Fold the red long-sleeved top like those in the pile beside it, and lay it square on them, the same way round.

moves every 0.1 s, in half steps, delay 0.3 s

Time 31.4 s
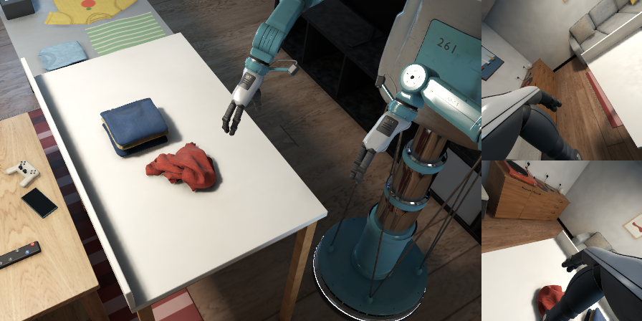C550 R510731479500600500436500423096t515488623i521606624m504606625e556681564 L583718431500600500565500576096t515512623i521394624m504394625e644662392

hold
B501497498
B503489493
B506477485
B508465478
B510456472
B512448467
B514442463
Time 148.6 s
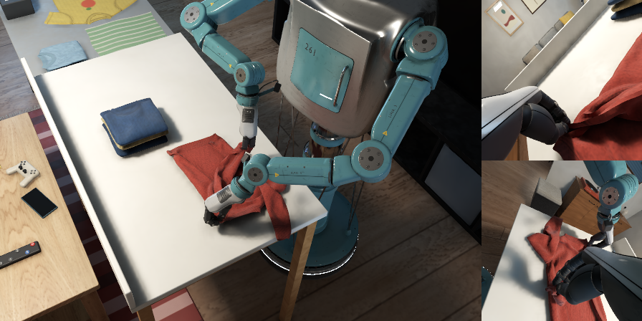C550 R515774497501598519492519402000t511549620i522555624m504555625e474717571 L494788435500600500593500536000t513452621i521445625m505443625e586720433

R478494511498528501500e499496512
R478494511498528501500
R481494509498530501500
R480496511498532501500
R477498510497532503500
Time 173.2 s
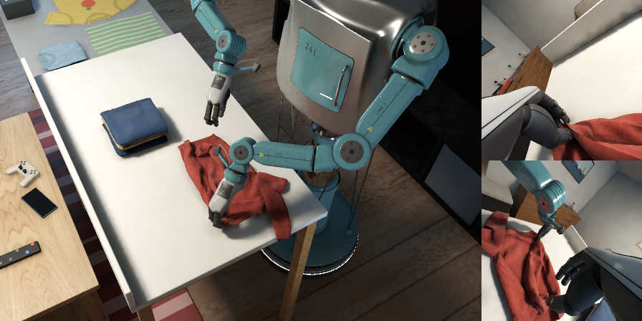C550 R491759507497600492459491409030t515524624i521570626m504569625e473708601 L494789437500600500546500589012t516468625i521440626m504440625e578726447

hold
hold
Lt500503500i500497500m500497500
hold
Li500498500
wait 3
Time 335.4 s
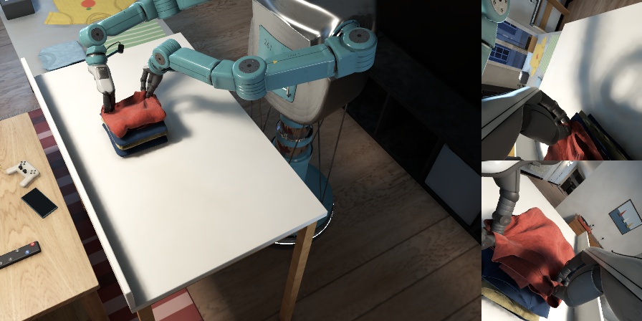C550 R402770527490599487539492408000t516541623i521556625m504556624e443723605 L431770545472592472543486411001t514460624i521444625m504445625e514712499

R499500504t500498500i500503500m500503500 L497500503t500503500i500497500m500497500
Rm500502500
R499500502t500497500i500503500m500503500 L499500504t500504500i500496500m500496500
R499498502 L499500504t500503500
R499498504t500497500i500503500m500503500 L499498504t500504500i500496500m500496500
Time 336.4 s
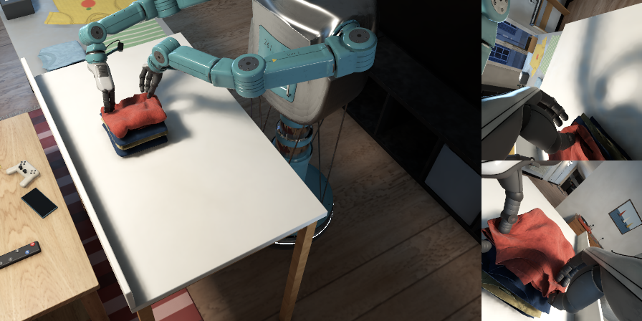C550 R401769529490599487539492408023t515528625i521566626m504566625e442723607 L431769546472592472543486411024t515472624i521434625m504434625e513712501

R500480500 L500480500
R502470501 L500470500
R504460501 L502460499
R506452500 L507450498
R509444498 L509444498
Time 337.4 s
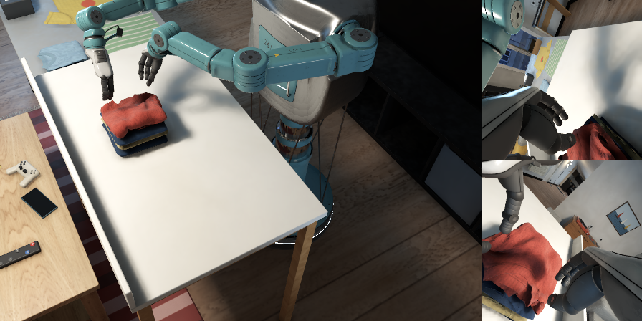C550 R403754529490599487539492408026t515526625i521567626m504568625e441717609 L432754546471592472543486411026t515474624i521433625m504433626e513704497

R506482500 L504484499
L502494499
hold
L500500500
hold
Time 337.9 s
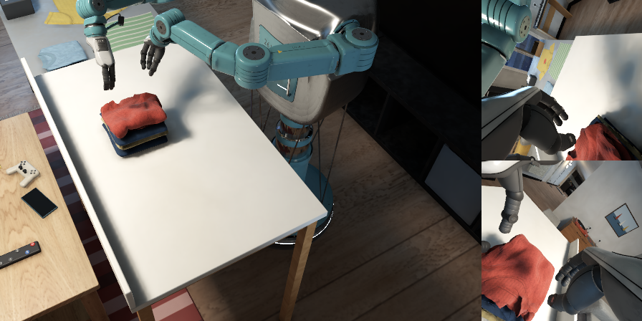C550 R406745528490599487539492408026t515526625i521567626m504568625e440713611 L435745546471592472543486411026t515474624i521433625m504433626e514699494

Rt503501500i500502500
Rt523509499i501518501m500510503
Rt544529488i503541496m499531504
Rt548548472i505562480m500561494
Rt528559458i505556472m500571477
Rt500553458i503534477m501549477
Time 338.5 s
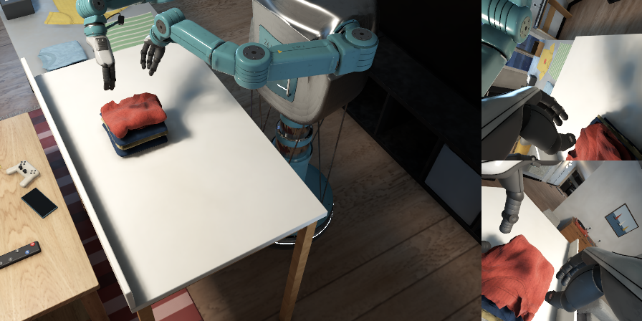C550 R406744528490599487539492408028t521528625i521572626m504569626e440713611 L435744546472592472543486411026t515474624i521433625m504433626e514698494

Rt488534473
Rt489515489i500505494m500510491
Rt493505498i500503497m500506494
R500500500498502499500 L505498497
R502500499498506499500 L517492490
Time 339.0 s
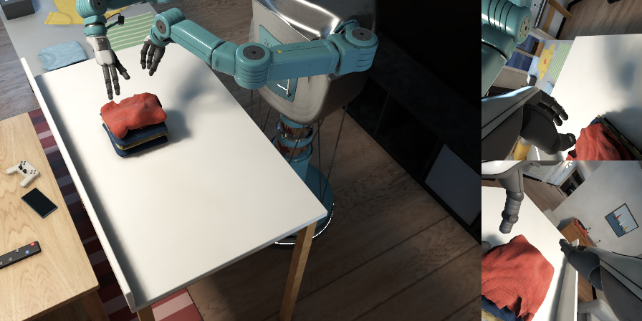C550 R406744528490599487539492408028t561601575i527641600m504648607e440713611 L435744546472592472543486411026t515474624i521433625m504433626e514698494

R505500497497512497500m500499500 L528488481
R507500498497514497500m500499500 L535484476
R507500498496514499500m500504495 L538484475
R507502498494516498500 L538482475
R509502498495518497500 L540482474
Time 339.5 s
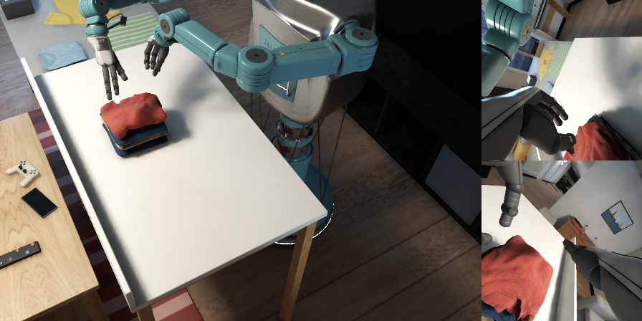C550 R407744528491599486533490406028t556604574i527644597m504649607e440713612 L439743543471592472543486411026t515474624i521433625m504433626e516697490

R509502496495518497500 L545482473
R509502496495518497500m500503496 L548482469
R509504496493520496500m500499500 L546484467
R509504496492522498500 L546486467
R512504495492522498500m500503495 L546490469
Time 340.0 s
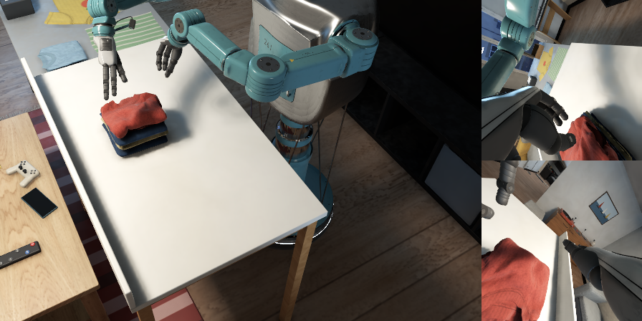C550 R409745527490598483518485403029t556604574i527644597m504651605e440716618 L451738536471592472543486411026t515474624i521433625m504433626e522694478

R514504495493522496500 L546494467t500504500i500496500m500496500
R514504493493522496500 L547498465502498499500
R512506493494524498500 L547500465505498497500t500504500m500496500e542498458
R512508493494524498500 L546500467505498497500t500507500i500494500m500494500
R514508493492524500500m500499500 L544500466505496497500t500504500i500496500m500496500
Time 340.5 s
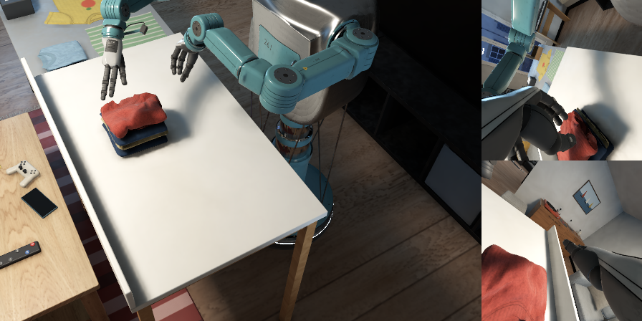C550 R411745526490597479499479402028t556604574i527644597m504649607e442718624 L462735528471592472543486411027t515474624i521432625m504432626e531693466

R516510494491524502500m500503496e505506514 L542500466507496498500t500508500i500492500m500492500
R517514492491526502500m500504495e504508509 L543500464507496498500t500503500i500497500m500497500
R517516490491526502500e505516503 L542500466505496497500t500507500i500493500m500493500
R519518491494524500500 L540500467505498497500t500503500i500498500m500498499
R517518490493524502500 L537500469505498497500t500508500i500493500m500493499
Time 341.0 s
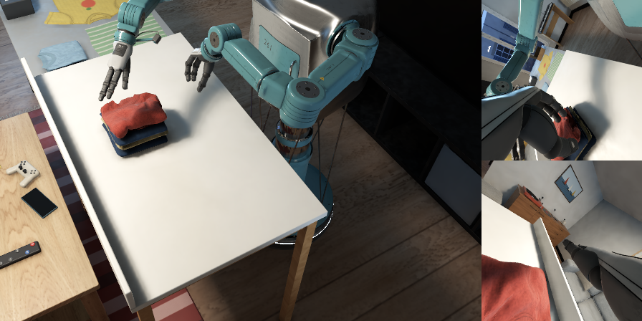C550 R415748524484596475475472407027t556604574i527644597m504649608e443720628 L475735519473594477545491411045t515483624i521423625m504423626e543694455

R517522490493526502500m500499500 L537502469505496497500t501503500i500498500m500498500
R517522490491526502500m500503496 L535502470505496497500t501507500i500493500m500493500
R517522490491524502500 L532502473504498499500t500502500i500497500m500498500
R517524490493522502500 L530500475504498499500t500507500i500492500m500493500
R517526490493522502500 L528500474505498497500t500503500i500498500m500498500
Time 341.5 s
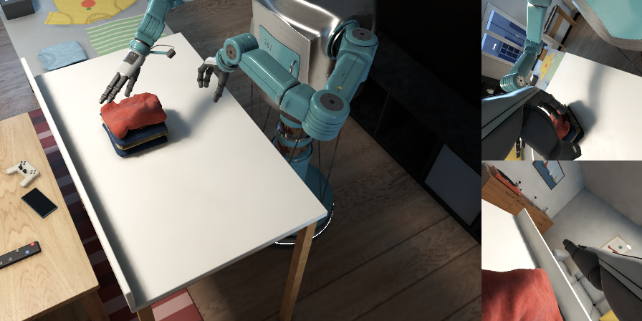C550 R420753521477593473455465418027t556604574i527644597m504649608e444726627 L486735510476595481548494412059t515490624i521417625m504416625e556696448

R517526490493522502500 L525502476505498497500t500508500i500493500m500493500
R517526490495522503500 L524502480504498499500t500503500i500498500m500497500
R515526490496520501500 L522502481504498499500t500508500i500493500m500492500
R515526490496518501500 L519502482t500503500i500497500m500497500
R515526492495518503500 L515502483502498499500t500508500i500492500m500492500
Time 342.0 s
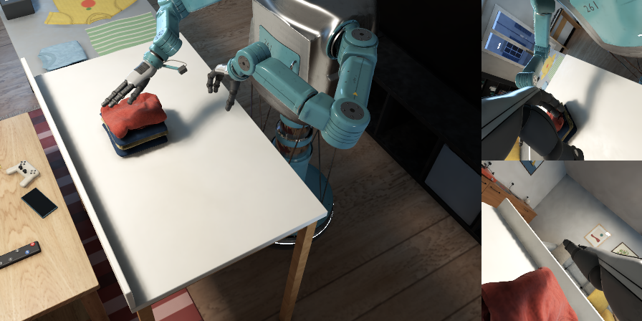C550 R424759519469591472440459431028t556604574i527644597m504650606e448736622 L494736504477596484550498413074t515498624i521408625m504409625e567698444

R513524491495518503500 L512502487t500510499i500493500m500489500
R513524491496516501500 Li500492499
R513522491496514501500 Li500495499
R510520492496514501500
R509516496498510501500
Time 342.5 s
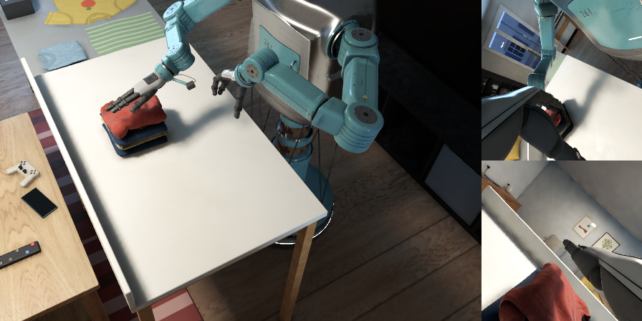C550 R428766516464589474430455445028t556604574i527644597m504650606e453745616 L498736500478597486551500414096t515509624i522398625m504397625e575700442

hold
R502502499500502500500
hold
hold
R498500501
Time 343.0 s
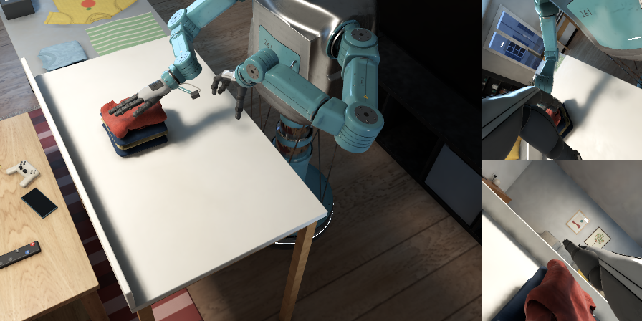C550 R430770515461588475426453452028t556604574i527644597m504650606e457749612 L498736500478597486551499414096t515512623i522395625m504394625e575700442

R496504501498500501500
R496510501497500503500
R496512501498500506500
R495512503499500504500
R495510503497498503500e498498508
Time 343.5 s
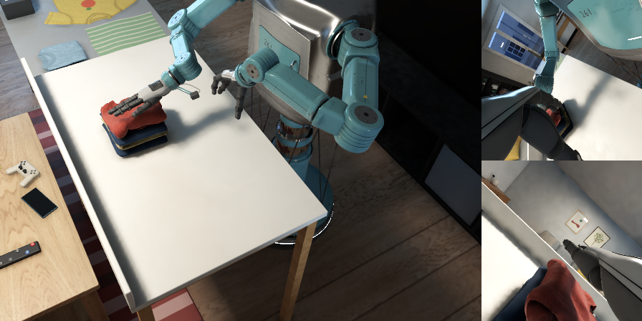C550 R429770515460588474426452453028t556604574i527644597m504650606e457750612 L498736500478597486551499414096t515512623i522395625m504394625e575700442

R496510501497498503500
R496510501497500503500
R496512501497500503500
R496512501498500506500
R498512501498500506500
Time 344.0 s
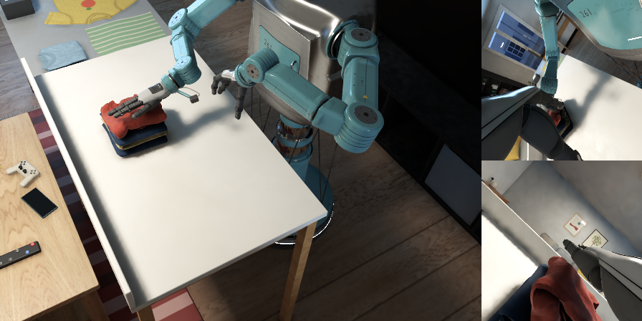C550 R428773515457586472428449453028t556604574i527644597m504650606e457750613 L498736500478597486551499414096t515512623i522395625m504394625e575700442

R499512502497500503500
R498512501
R498512501
R500512500499500502500
R502512501
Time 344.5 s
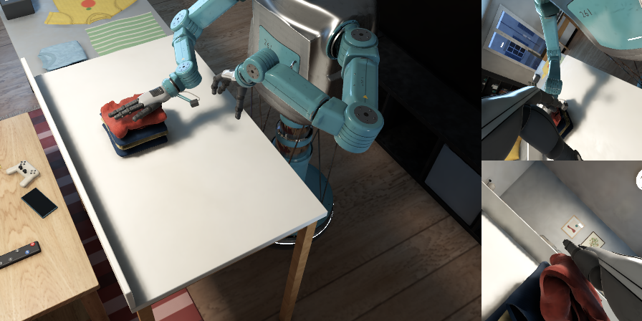C550 R427776516454584470430445455028t556604574i527644597m504650606e459752615 L498736500478597486551499414096t515512623i522395625m504394625e575700442

R500510500
R500510500
R500512500
R500512500
R500512500
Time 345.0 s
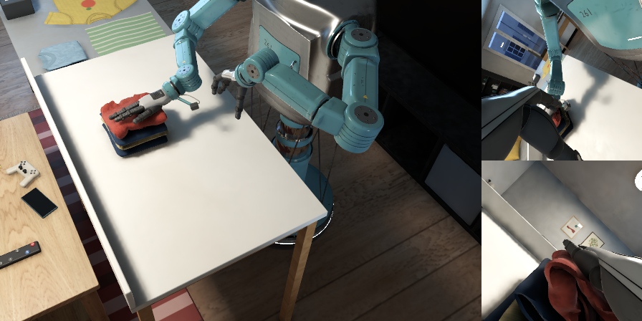C550 R427779516453583470430444455028t556604574i527644597m504650606e460753615 L498736500478597486551499414096t515512623i522395625m504394625e575700442

R501512498t499500500
R501512498
R500512500
R499514502
R500514500
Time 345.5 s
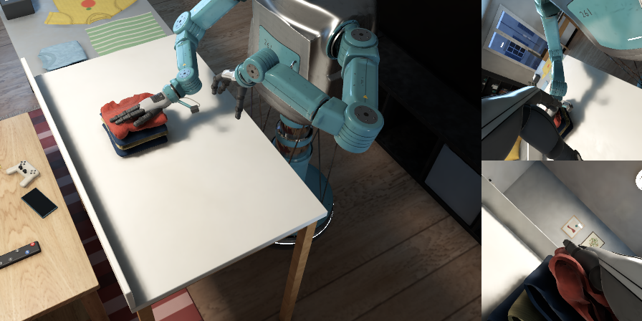C550 R427782515453583470430444455028t555604574i527644597m504650606e461754615 L498736500478597486551499414096t515512623i522395625m504394625e575700442

R500512500
R500512500
R500514500m500504495
R500516500m500500498e501498498
R499514502t501500500m500504493
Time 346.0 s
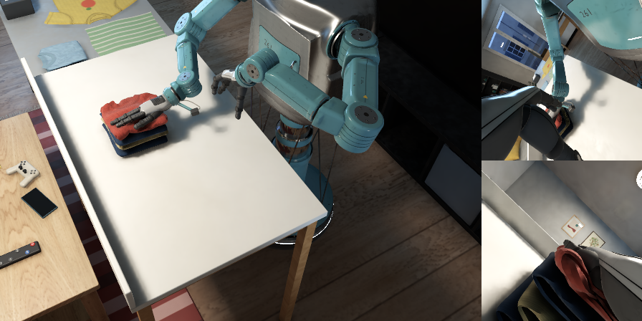C550 R427785515453583470430445455028t555604574i527644597m504650606e462755615 L498736500478597486551499414096t515512623i522395625m504394625e575700442

R500500500m500501497
R498500499m500506491
Rm500502495
Rm500502494
R499504502m500502495
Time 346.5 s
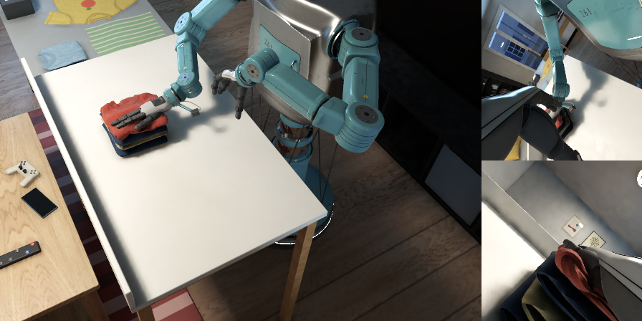C550 R427786515454583470430445455028t556604574i527644597m504651606e462754615 L498736500478597486551499414096t515512623i522395625m504394625e575700442

Rt499501500m500501499
Rm500499503
R498502501
Rt497501500m500499502
R498500501t499500500
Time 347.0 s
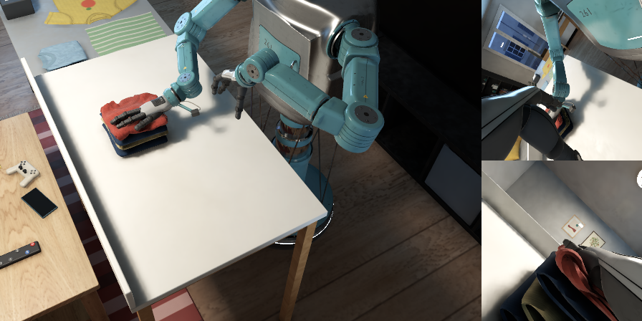C550 R427786515454583470430445455030t557604574i527644597m504654599e462755615 L498736500478597486551499414096t515512623i522395625m504394625e575700442

R498498501i500500499
R498496501
R498494501t501500501i500500499
R498492501i500500501
R500490500i500500501
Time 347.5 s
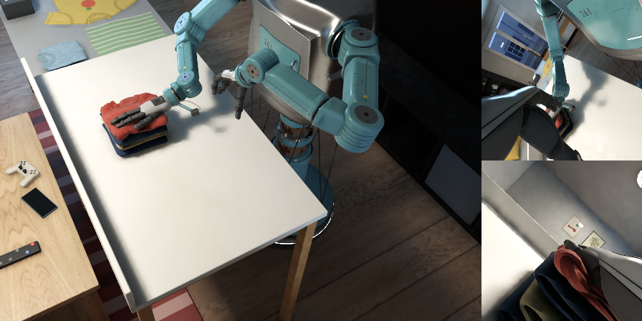C550 R427785515454583470430445455029t555604574i527643597m504653602e462754615 L498736500478597486551499414096t515512623i522395625m504394625e575700442

R500488500
R500486500
R500484500
R500482500
R500480500
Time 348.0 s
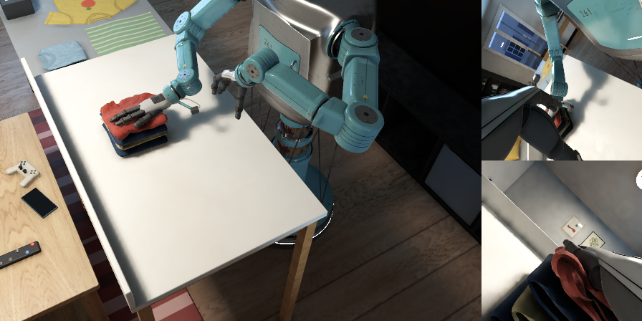C550 R427783516453583470430444455029t556604574i527643597m504653602e461754615 L498736500478597486551499414096t515512623i522395625m504394625e575700442

R500478500
R500474500
R499470502
R501464504
R502460509
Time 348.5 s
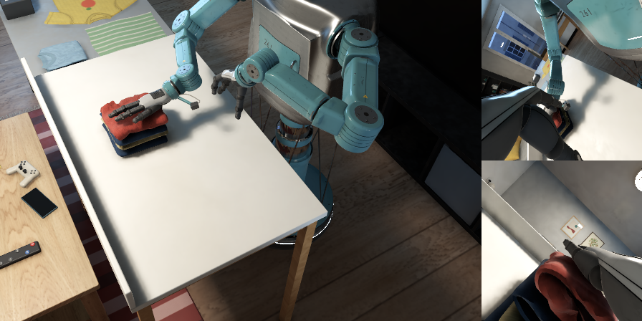C550 R427777516453583470430444455029t556604575i527643597m504653602e460753615 L498736500478597486551499414096t515512623i522395625m504394625e575700442

R503456511
R503454511
R503458513500498500500
R504462516502496499500
R505464520507488496500e477468525
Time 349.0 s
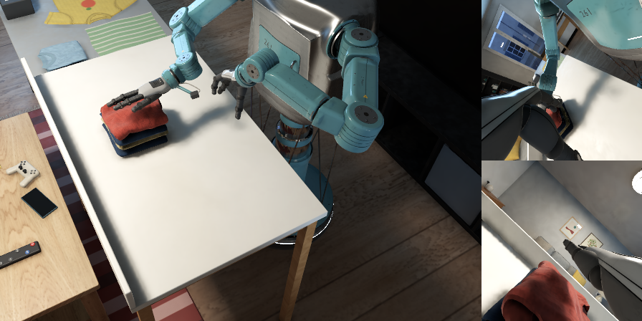C550 R428767518453583470430444455029t556604575i527643597m504653602e458750616 L498736500478597486551499414096t515512623i522395625m504394625e575700442

R504466524510478492500
R505468528513474491500
R508468533513474491500
R511470536513474491500
R514472541511474490500
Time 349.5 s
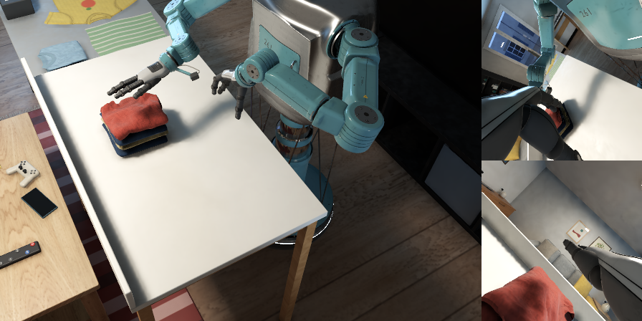C550 R429757523460586470434450444029t556604575i527643597m504653602e453743621 L498736500478597486551499414096t515512623i522395625m504394625e575700442

R515472545511474490500
R516474550511474490500
R515474552510476492500
R516478554512476493500
R516480554512478493500
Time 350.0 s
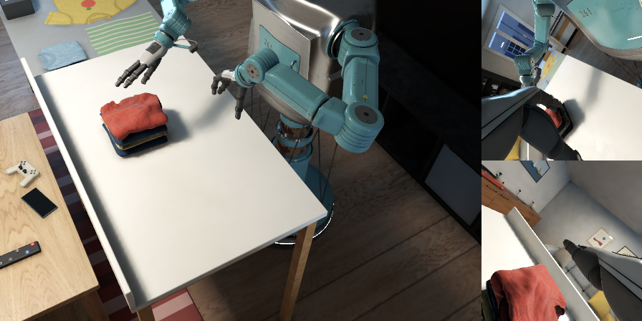C550 R432750532472592471445461426029t556604575i527643597m504653602e449731636 L498736500478597486551499414096t515512623i522395625m504394625e575700442

R516482554511478490500
R518482555508480492500
R518484555508480492500
R516486554510482492500
R517488552510482494500
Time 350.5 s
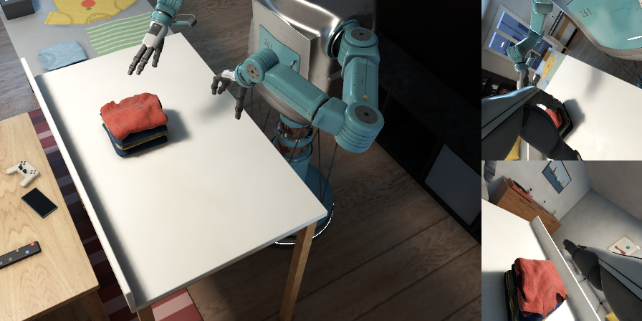C550 R437744548485596477462473411029t556604575i527643597m504653602e451716652 L498736500478597486551499414096t515512623i522395625m504394625e575700442

R518490550508482494500
R516490548508484494500
R515492545508486494500
R514492541507488496500
R509496527505492497500
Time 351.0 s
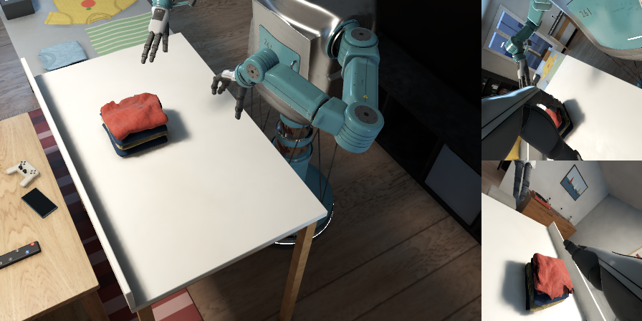C550 R442741563494598482477481405029t556604575i527643597m504653602e459705665 L498736500478597486551499414096t515512623i522395625m504394625e575700442

hold
hold
hold
hold
Rt509494503i499496504m500499501
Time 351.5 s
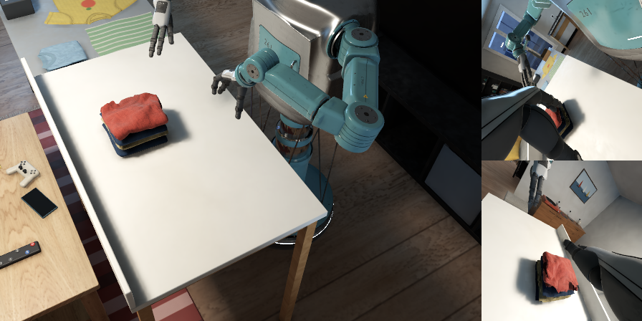C550 R445739570497599486484486402029t556604575i527643597m504653602e465699671 L498736500478597486551499414096t515512623i522395625m504394625e575700442

Rt522472517i498486514m500489510
Rt517442535i496474521m500477517
Rt487417545i496473519m500465518
Rt442409533i497476514m500465513
Rt444437516i498486507
Rt465466501m500489502
